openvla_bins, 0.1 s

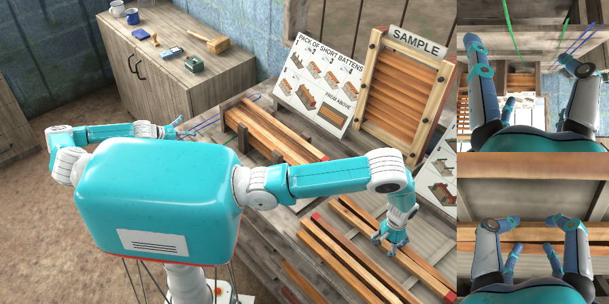R 537 312 1386, 7 69 72, 12 -72 68, 57, tips 0 -36 123, 35 0 123, 0 35 123, -35 0 123. L -184 -60 1706, 65 9 75, -75 20 63, 100, tips 0 57 123, 90 0 114, 0 -57 123, -90 0 114. Base. Camera 2093, -6 -70 -71

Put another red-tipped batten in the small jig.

128 129 128 128 128 128 118 128 128 128 128 128 128 128 128 128 128 128 128 128 128 128 128 128 128 202 128 128 128 128 128 128 128 128 128 128 128 128 128 128 128
